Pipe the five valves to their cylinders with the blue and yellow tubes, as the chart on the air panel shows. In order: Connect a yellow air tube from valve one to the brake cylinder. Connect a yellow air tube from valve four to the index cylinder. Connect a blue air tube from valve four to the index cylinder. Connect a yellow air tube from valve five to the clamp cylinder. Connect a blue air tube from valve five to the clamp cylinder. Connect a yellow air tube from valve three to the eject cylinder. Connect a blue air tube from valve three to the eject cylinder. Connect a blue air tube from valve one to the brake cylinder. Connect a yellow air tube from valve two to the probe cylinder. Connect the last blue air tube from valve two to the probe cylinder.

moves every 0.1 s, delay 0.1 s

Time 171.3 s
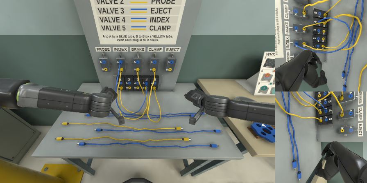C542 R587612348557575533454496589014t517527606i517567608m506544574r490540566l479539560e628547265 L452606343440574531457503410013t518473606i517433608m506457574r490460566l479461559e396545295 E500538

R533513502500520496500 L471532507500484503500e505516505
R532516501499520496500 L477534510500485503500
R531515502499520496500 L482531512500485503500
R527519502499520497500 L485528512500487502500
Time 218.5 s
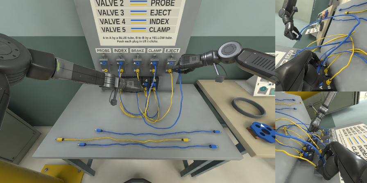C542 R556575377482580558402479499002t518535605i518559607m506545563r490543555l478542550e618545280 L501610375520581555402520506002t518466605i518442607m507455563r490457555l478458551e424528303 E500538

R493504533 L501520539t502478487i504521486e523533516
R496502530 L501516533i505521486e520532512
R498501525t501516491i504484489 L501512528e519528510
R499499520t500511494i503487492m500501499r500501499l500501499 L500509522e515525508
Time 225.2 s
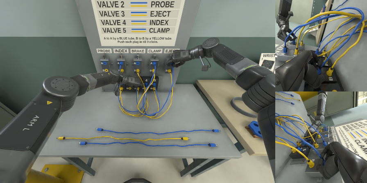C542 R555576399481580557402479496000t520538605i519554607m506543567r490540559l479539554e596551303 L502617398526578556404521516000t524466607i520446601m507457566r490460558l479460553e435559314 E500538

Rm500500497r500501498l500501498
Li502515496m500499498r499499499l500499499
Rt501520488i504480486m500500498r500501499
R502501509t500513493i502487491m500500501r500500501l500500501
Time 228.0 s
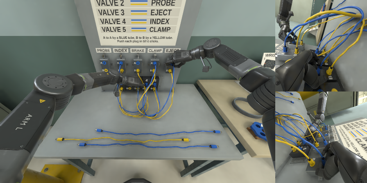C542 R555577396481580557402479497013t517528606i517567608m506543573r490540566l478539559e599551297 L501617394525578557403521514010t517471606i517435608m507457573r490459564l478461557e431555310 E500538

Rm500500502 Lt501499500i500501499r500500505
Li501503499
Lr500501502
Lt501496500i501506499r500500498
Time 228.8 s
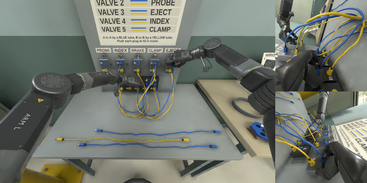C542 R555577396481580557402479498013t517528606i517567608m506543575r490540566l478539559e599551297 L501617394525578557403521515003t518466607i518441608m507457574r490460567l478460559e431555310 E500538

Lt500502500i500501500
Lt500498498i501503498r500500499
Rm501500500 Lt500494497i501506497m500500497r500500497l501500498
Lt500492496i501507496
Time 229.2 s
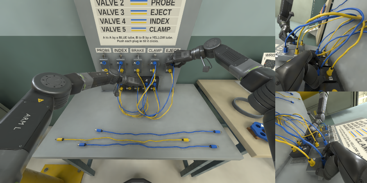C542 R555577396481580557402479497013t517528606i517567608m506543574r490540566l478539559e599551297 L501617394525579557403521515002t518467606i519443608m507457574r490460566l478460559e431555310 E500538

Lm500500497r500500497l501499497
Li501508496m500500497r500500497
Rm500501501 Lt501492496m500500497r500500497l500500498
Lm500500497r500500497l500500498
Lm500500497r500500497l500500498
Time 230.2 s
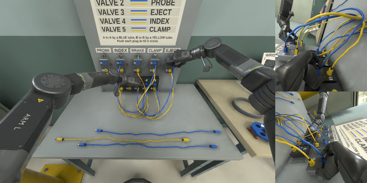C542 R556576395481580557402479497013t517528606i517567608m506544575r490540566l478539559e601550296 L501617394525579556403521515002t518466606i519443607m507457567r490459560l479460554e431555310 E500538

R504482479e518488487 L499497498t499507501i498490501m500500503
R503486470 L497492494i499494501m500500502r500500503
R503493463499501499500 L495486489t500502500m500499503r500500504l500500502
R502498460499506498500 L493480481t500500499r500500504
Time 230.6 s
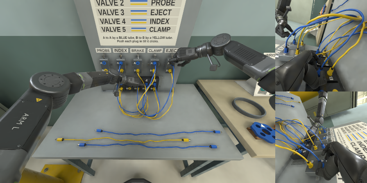C542 R557571385482580557402479498013t517528606i517567608m506544574r490540566l478539559e611547287 L501615392525579556403521515013t517473607i517433608m506457572r490460565l478461559e428552309 E500538

R502500460500511498500 L493477473r500500504
R503502460500515498500 L495477462
R505505461500516497500e524488463 L497479453r500500501
R507508463499516497500e520488466 L498481448r499500499
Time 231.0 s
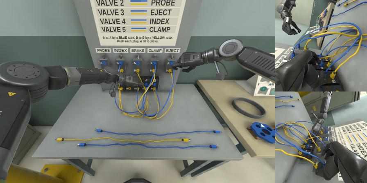C542 R560573369497581559403483518013t517528606i517567608m506544574r490540566l478539559e622544273 L499606377525579556403521515013t517473606i517433608m506456574r490460568l478461560e417541305 E500538

R510511466499516497500e517490468 L497482446r500500498
R514514470499516497500e515497471 L497483450500496501500
R517516472500517497500 L495485453500492502500
R520518475500517497500 L492491460499487503500
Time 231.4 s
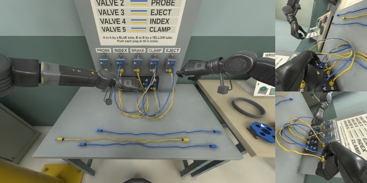C542 R567579357513581558409487539013t517528606i517567608m506544574r490540566l478539559e629542261 L497600358520579558402519508013t517473606i517433608m506456574r490460566l478461560e408529297 E500538

R522519478500517497500 L487495466499483503500
R523520481499517497500 L483500471500481503500
R523521482499517496500 L479504474500481504500
R522521482500517496500 L476507478500480504500e498490493
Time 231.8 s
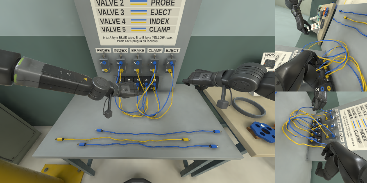C542 R575586351527580553418491557013t517528606i517567608m506544574r490540566l478539559e632546253 L491600349504580561402516486013t517473606i517433608m506456574r490460566l478461560e407518292 E500538

R522520481500517496500 L474509481500480504500e493500496
R523520481500517497500 L472511483500480504500e488511499
R523521481500517497500 L472512484500481504500e486518501
R523521481500517496500 L472512485500480504500e486525504
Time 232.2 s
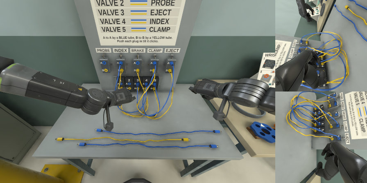C542 R585594343542579545433493574013t517528606i517567608m506544574r490540566l478539559e635550247 L480604342484579559409511461013t517473606i517433608m506456574r490460566l478461560e403521291 E500538

R523521482499517496500 L472512485500480504500e487529505
R523520482499517496500 L472512485500480504500e487530505
R523521482499517497500 L472513485500480504500e489530505
R523521481500516496500 L472512486501480504500e496523506
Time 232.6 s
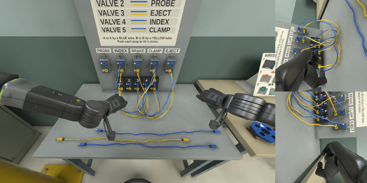C542 R595603336554577533451497587013t517528606i517567608m506544574r490540566l478539559e636553244 L469609336465578552422506438013t517473606i517433608m506456574r490460566l478461560e397533293 E500538

R523521482500516496500 L473512486501480504500e503517508
R523520482500517496500 L474511486501481504500e502519508
R523521482500517497500 L473512485500481504500e502523506
R522523482499517497500 L472514485500480504500e501523506
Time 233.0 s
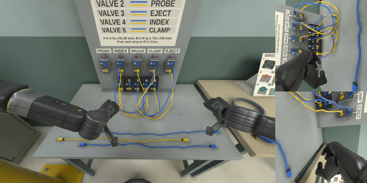C542 R606612327565574518474499597013t517528606i517567608m506544574r490540566l478539559e636555242 L456614329447575539443503418013t517473606i517433608m506456574r490460566l478461560e397541295 E500538

R521522482499517496500e499502504 L473513486500480504500e507516508
R520523484500516496500e498503508 L475514487500480504500
R518527485499516496500e498509511 L475519487500480505500
R514525489500515497500e496505517 L478520489500480504500
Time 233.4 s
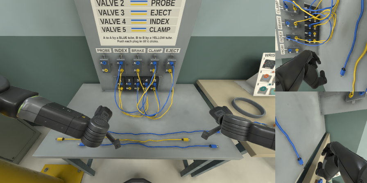C542 R613621321570572505493500600013t517528606i517567608m506544574r490540566l478539559e636557245 L447620325436573526464501407013t517473606i517433608m506456574r490460566l478461560e399547298 E500538

R509525492500513497500 L483525491500481504500
R504522496500509498500 L489525494500486503500
R501519499500506499500 L495523497500491502500
R499511499 L498514499500496501500
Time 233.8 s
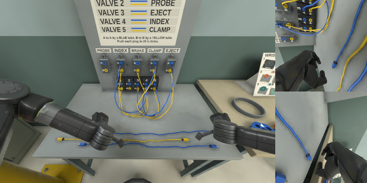C542 R616631319572570495508500600013t517528606i517567608m506544574r490540566l478539559e634559252 L442630321429570511484500401013t517473606i517433608m506456574r490460566l478461560e403556301 E500538

hold
R499499499
hold
hold
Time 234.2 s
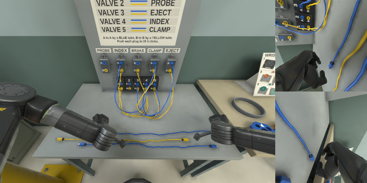C542 R616632319571570495508500600013t517528606i517567608m506544574r490540566l478539559e633559253 L442631321429570511484500401013t517473606i517433608m506456574r490460566l478461560e404558301 E500538

hold
hold
R499497498 L499500500
R499496496 L499500501
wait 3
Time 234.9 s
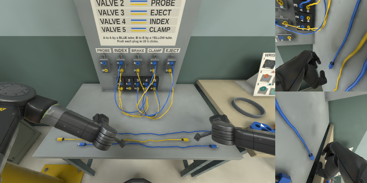C542 R616631318571570495508500600013t517528606i517567608m506544574r490540566l478539559e634559252 L442631322429570511484500401013t517473606i517433608m506456574r490460566l478461560e404558301 E500538

R499505500 L500506499
R498511500500499500500e499506503 L501512498
R498516499e498509504 L501517497
R498516499500499500500 L501517498
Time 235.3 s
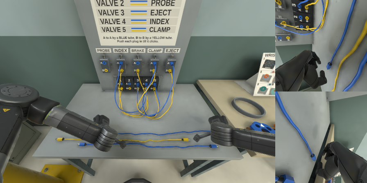C542 R615636318572570495507500600013t517528606i517567608m506544574r490540566l478539559e633561253 L443636321429569511484500401013t517473606i517433608m506456574r490460566l478461560e406561302 E500538

R499516499 L500516499
R499515500 L500516499
R499512500 L499512499
R499508499 L499509499
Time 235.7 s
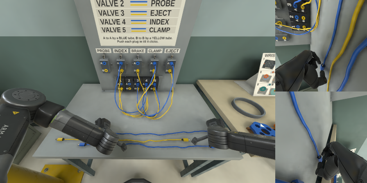C542 R615642318571570495506500600013t517528606i517567608m506544574r490540566l478539559e632564256 L443642321429569511484500401013t517473606i517433608m506456574r490460566l478461560e407565302 E500538

R499503499 L499504499
R499501499
hold
L499502500i500501500
Rt501499500
Rt501504500i501495500 Lt501495500i501505500
hold
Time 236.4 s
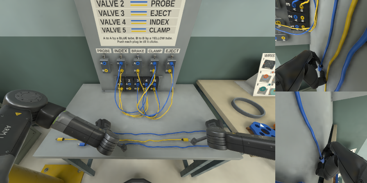C542 R615642319572570496506499600012t517528606i517567608m506544574r490540566l478539559e632564257 L443642322429570511484500401012t517472606i517433608m506456574r490460566l478461560e407566303 E500538

Li501505500
Ri500495500 Li501505500
Rt500502500i500495500 Li501505500
Ri500495500 Lt501498500i501505500
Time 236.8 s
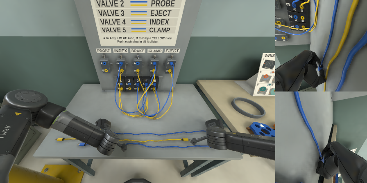C542 R615642319571570496506499600006t517532606i518563608m506544574r490540566l478539559e632564256 L443642322429570511484500401006t517468606i518438608m506456574r490460566l478461560e407566303 E500538

Ri500497500 Lt501497500i500503500
Rt501506497i501492496m501500499r500500499l501500499 Lt501493497i501508497m500500499r500500498l501500499
Rt502514492i503485491m501500497r500500497l501500497 Lt502485492i503515492m500500497r500500497l501500497
Rt503520488i505480486m500500497 Lt504479487i505521486r500500497
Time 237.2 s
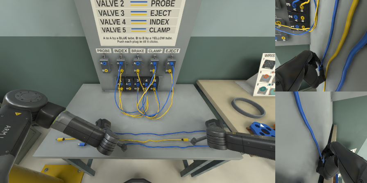C542 R615642319571570496506499600003t517534605i518560607m507544572r490540564l479539557e632564256 L443642322429570512484500401003t517466606i519440607m506456572r490460564l479461558e407566303 E500538

Ri504481488m500500497r500500497l501500497 Lm500500497r500500497l501500497
Rt502519490i504481489m500500497r500500497 Lm500500497r500500497
Rt502519490m500500497l500501498 Li504520488m500500497r500500497l500500498
Ri504480488m500500497r500501497l500500498 Lt503480489m500500497r500500497l500500498
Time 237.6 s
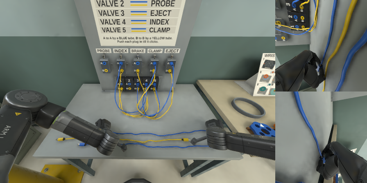C542 R615642319571570496506499600001t518536605i518560607m506544568r490540561l479540554e632564257 L443642322429570511484500401001t518465605i518440607m506456568r491460561l479461555e407566303 E500538

Rm500500497l500500498 Lt503480488m500500497r500500497l500500498
Rt502519489m500500497r500501497l500501498
R500500499 L499501499i504521487m500500497r500499498l500499498
R500493499m500501497r500501498l500501499 L499495499e500495501
R500484499499499499500 L499487499500501500500e499488501
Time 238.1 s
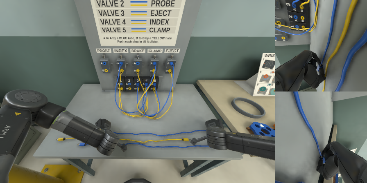C542 R615642318571570496506500600001t518536605i518560607m506544565r490541558l478541552e632564256 L443642322429570511484500401001t518464605i519440607m506456565r491460558l479460553e407565303 E500538

R499472501500497500500t502517490i504481488r500501499l500501499 L499478500500503500500t502481488i504520487m500499498r499499499l500499499
R497463502500495501500t501513492i503485491m500501498r500501498 L499473500500505499500t501485492i503516491m500499498r499499498
R492456507500491502500t500509495i502489494l500501498 L499471502500510498500t500489495i502512494m500499498l500499498
R487452513500486502500t500507496i502491495r500501499 L500472505500515497500t500491496i502511495r500499499l500499499
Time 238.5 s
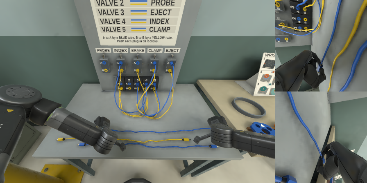C542 R614629320571571500499500600002t518535605i518559608m506545562r490542556l478542551e635560248 L443632322431571516477500403002t519465606i518441608m506455562r490459556l478459551e403557301 E500538

R483450518501484502500l501500500 L500475508500517497500t500491495r500498499
R481449521501483503500t500510495i502489494m500500501 L501476510500518496500
R480449522501483503500t501513493i503487492l500500501 L502477511500518496500t500489494i502512494m500500501r500499500e465487473
R480449522500483503500t501515492i503485491 L502477512500518496500e463493469
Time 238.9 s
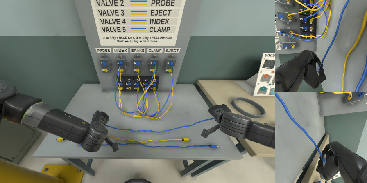C542 R607610328566573516477499597003t518535605i521559608m506545562r490543556l478542550e636557243 L444623326440574532455501411002t518465606i518441608m506455562r490457555l478458550e392549293 E500538

R477451522500483503500t502517490i501483489 L501477513500518496500t501486493i503514492
R474453522500483503500t503518489i497483488 L502477514500518496500t501484491i503516490
R469458521501483503500t504519489i502481487e497487513 L504477514501518496500t502482490i504517489e484491482
R462462520501482504500 L505478514501518496500t502480488i504519487e479489471
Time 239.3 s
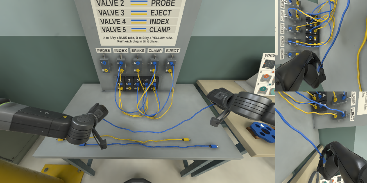C542 R599594336559575529458498591002t518535605i519559607m506545562r490543556l478542551e636553245 L446616331451576543437503422002t518465606i519441608m506455563r490457555l478458550e382545282 E500538

R455471518500483504500 L506479514500519496500t503478486i504521485e482491473
R450478516500483503500t502515492i503484490 L507480515500519496500e484490476
R446486514500483503500t501512494i502487492 L510482515500518496500t502479486e491490484
R445488513501483503500t501508497i502491495m500500499r499501499l500500499 L511482516500518496500
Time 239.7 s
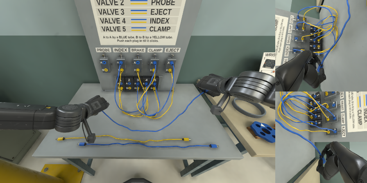C542 R581583343548577542439496579002t518535605i518559607m506545562r490543556l478542551e632547255 L450607337467577554420507440002t519465606i518441608m506455563r490457555l478458550e377540273 E500538

R444490513501483504500t500507497i501491495l501500500 L514484515500518496500
R444491512500483504500m500499500 L515486515500518496500
R444491512500482504500t501509495i501490494m500500501r500500501 L517488516499518496500
R445491512501482503500t501509496i502492495e479489531 L517490517500518496500
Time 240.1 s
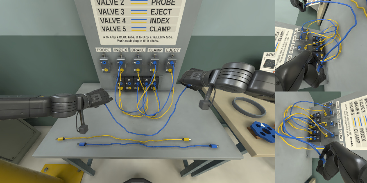C542 R559579349534579551423492563003t518534606i518559607m506545562r489543555l478542550e626543268 L456602343484579560409511461002t519465606i518441608m506455563r490457555l478458550e377536272 E500538

R445490512501483503500t501511495i502490494e478488530 L517493518500518495500
R445490512500483504500t501513493i502488492e476490530 L515496519500518495500
R445491511500483504500t502515492i503486491e475492529 L513498522500518496500
R445490512501483504500t502517490i504484489 L511499524501518496500e529479522
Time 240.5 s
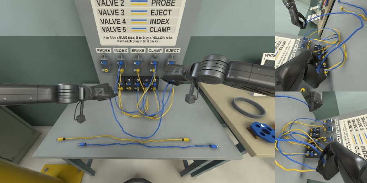C542 R534576355515580558409488541003t518535605i518559607m506545563r490543556l478542551e617539280 L464600352506579561402517487002t519464606i518441608m506455563r490457555l478458550e385527278 E500538

R445491512501483504500t502519489i504482488 L510505526500517497500t501481488i504520487e524496524
R446491514501483504500i504481487 L507512528499514497500t501484491i504517490e519513526
R448493520501482504500t502521488i505480487 L506516535500508498500t501482489i504518488e519521528
R454495528501482503500 L505519541t502480487i505520486e517530528
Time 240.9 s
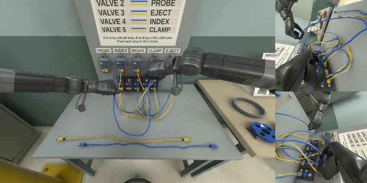C542 R512573361498580560403484518002t519535605i518559607m506545563r490543556l478542551e604538291 L467604364520579558402521505002t519465606i518441608m506455563r490457555l478458550e394528288 E500538

R467501538500483503500 L505522542t502479486i505521485e517535527
R479504545500485503500 L503521541500500500500e519533525
R488508546501489503500 L503519537e521532522
R493507543501494502500 L503516533i505522485e520528518
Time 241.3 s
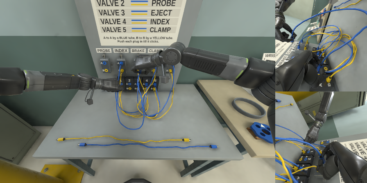C542 R502574375485580558402481501002t519536605i518559608m506545563r490543556l478542551e591546301 L469611378520579558402521506002t519464606i518441608m506455563r490457555l478458550e402540297 E500538

R496503537 L502511528
R498502530 L501510523
R499501523 L501507519e515520510
R501499517 L501506514
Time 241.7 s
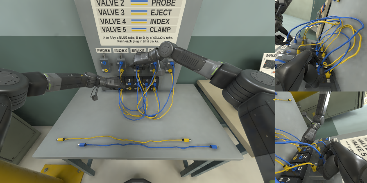C542 R500577390482580557402479497002t519536605i518559608m506545563r490543556l478542551e580551306 L469617389520579558402521506002t519465606i518441608m506455563r490457555l478458550e409549302 E500538

R501499510t501520488i505479486 L500503508
Rt501516491i504482489r500500499
Rt500512494i503486492m500500499r500501498l500500499 Lt501482489i504519488
Rt499508496i502489494r500501499 Lt500486493i503515492m500500498r499499499l500500499
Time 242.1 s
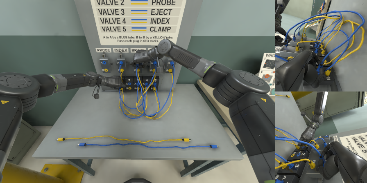C542 R500577393482580558402479497002t519535605i518559608m506545563r490543556l478542551e578552307 L469618392520579558402521506002t519465606i518441608m506455563r490457555l478458550e410551303 E500538

Lt500490495i502511494m500500499
Rt500509496r500500501l500500501
Ll500500501
R502499498 L502499499m500500501r500501501
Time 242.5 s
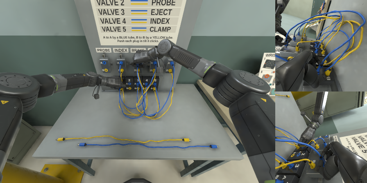C542 R500576393482580558402480497003t517534606i518559608m506545562r490544555l478542550e578552307 L469618392520579558402521506002t519465606i518441608m506455562r489456555l478458550e410551303 E500538

hold
hold
hold
hold
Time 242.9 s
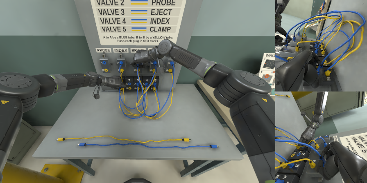C542 R500577393482579558402480497003t517534606i518559608m506545562r490544556l477542551e578552307 L470618392520579558402521506002t519465606i518441608m506455562r489457556l477458551e410551303 E500538

R500499502 L501499502501504500500
R501500505 L501498505502508501500
R501500505 L501499505502507501500
R501499504 L500499504t501487493i503514492l501500500
R500498502 L501499503t501485492i503516491
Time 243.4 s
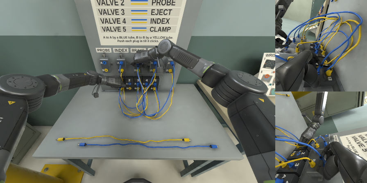C542 R501577395482580558402479497003t517534606i518559608m506545562r490544556l477542551e576552307 L470618394524577558403520514002t519465606i518441608m506455562r489457556l477458551e413554305 E500538

R500498502 L501498503t501483490i504517489
R501499504 L500499504500501500500t501481488i504519487
R502499505500499500500 L499498506t502479487i504521486
R503499506501498500500t501511495m500500501 L499498507500502500500t502478486i505522485
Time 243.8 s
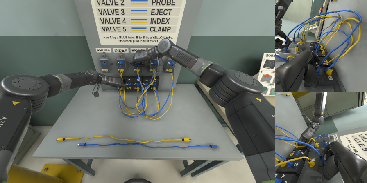C542 R500577397482580558402480497003t518534606i518559608m506545562r490544556l477542551e574553308 L470618396525577558403520515002t519465606i518441608m506455562r489457556l478458550e415555306 E500538

R503500507t501514493i503487492r500499500 L499498508
R503500507t501516492i503485491
R502500504500500500500t502518491i504483489
Rt501519489i504481487
